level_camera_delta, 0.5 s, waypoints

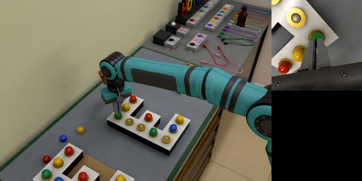R -88 832 833, 0 100 0, -89 0 -45, 5. Camera 927, -1 66 75, 100 2 0

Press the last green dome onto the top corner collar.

R500516500500500500503
